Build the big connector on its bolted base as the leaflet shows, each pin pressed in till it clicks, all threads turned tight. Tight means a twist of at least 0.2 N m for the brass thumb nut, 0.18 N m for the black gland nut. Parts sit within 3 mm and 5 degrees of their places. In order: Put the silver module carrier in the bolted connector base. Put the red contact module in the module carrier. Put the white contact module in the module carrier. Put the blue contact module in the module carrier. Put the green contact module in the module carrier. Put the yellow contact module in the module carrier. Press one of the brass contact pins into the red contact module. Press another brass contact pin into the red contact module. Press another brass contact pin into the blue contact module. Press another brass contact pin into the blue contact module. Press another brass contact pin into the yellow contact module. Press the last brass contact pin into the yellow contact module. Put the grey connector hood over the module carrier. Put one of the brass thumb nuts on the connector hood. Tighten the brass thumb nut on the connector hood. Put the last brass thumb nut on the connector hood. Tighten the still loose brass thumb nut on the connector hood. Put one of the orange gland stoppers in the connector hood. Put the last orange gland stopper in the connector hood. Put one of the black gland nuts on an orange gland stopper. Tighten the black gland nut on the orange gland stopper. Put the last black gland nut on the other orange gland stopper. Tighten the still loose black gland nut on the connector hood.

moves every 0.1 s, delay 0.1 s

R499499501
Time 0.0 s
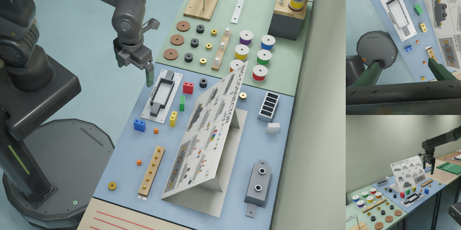C557 R468732445500600500577500436110e396623473

B501500498
B502499491
B504498483
B506497474
B509496465
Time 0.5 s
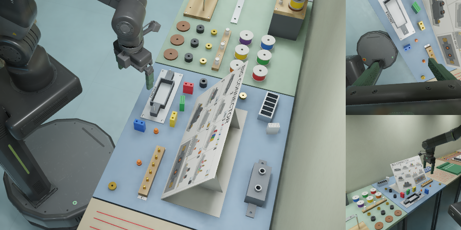C557 R469732441500600500574500433110e398623472

B511494457
B513493450
B514493444
B515492437
B516491432
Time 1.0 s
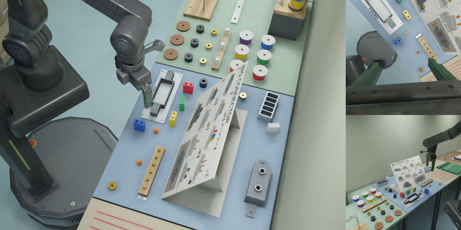C557 R469732423500600500559500420110e406623467

B518490427
B519490423
B519490420
B519489418
B520489417
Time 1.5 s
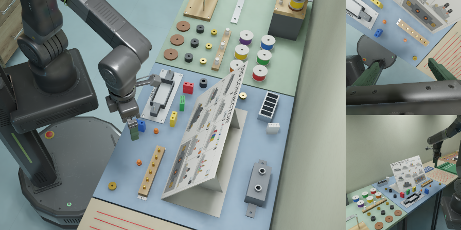C557 R465732400500600500537500407110e414623460

B520489417
R500500501 B520489418
B520489420
B519490423
B518491426
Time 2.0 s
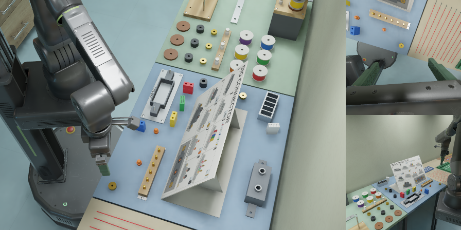C557 R450732372500600500504500400110e422623445

B516491430
B515491436
B514492442
B513494449
B511495456
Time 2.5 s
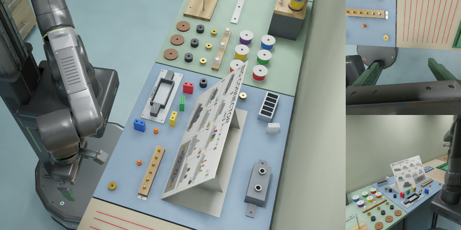C557 R435732357500600500480500402110e424623434

B509496464
B507496472
B505497480
B503499489
hold
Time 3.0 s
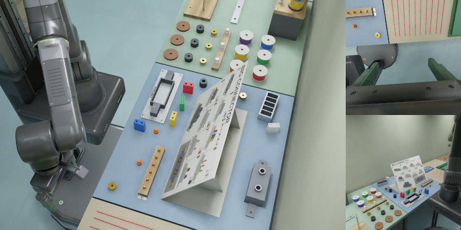C557 R428732352500600500471500404110e425623429

hold
hold
hold
R515499508500499500500
R531498517500498500500
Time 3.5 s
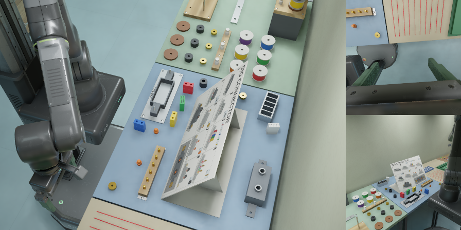C557 R430732353500600500472500404110e425623430

R546496523500497500500
R554494523500495500460
R558493523500494500460
R558492524500494500460
R558491523500494499500
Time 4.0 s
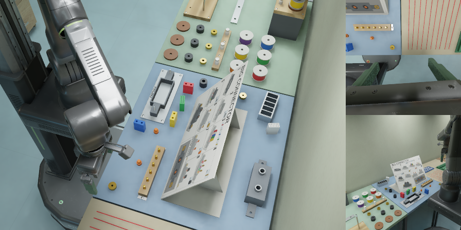C557 R458729365499600500480500402093e429622438

R559491522500494499470
R559491522500494499500
R559491522501493499500
R559490521501493499500
R560491521500493499500
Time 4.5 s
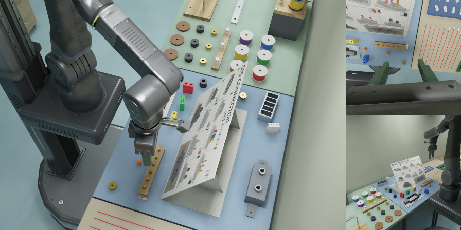C557 R489724377499600500492500400063e437623440

R560491521500493499500
R559491521500493499500
R559492521500493499500
R560493520500493499500
R560494520501493499500
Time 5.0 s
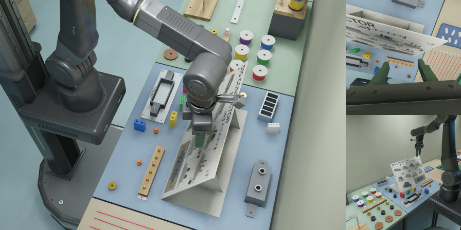C557 R521720388500600499505499400063e452626439

R559495520501493499500
R558499521500492499500
R557503523500491499500
R554512526500489498500
R549520528500487498500
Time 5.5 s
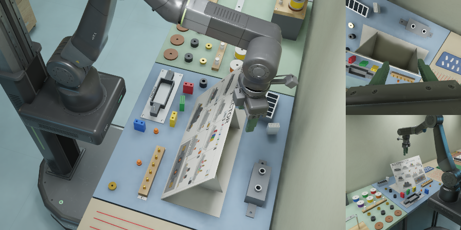C557 R550721399500600500519500402063e468633439

R540530532501485499500
R533537535501483499500
R526541538500481499500
R521542540500480499500
R518543541500480499500
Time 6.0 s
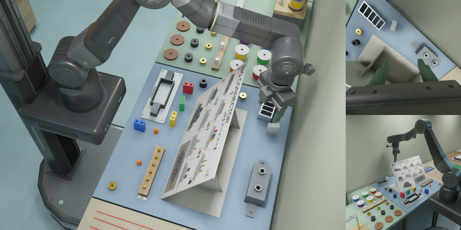C557 R570742420501600501552500414063e488646446

R517543541500480500500
R516542541500480500500
R516542541500480500500
R514541540500481500500
R513539538499482500500
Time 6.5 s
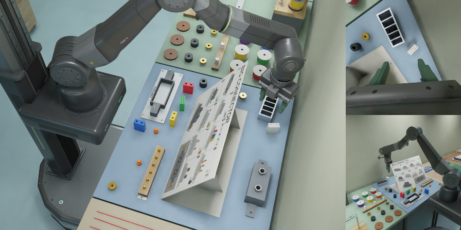C557 R579765442500600501579501439063e501658457

R512536534499484499500
R510532530500485499500
R507526523500489500500
R505519516500492500500
R502510507
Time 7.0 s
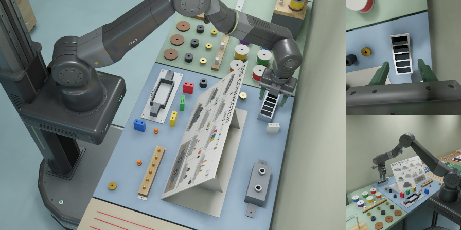C557 R584781457500600499592500460063e509669465

hold
hold
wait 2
R498498499
hold
hold
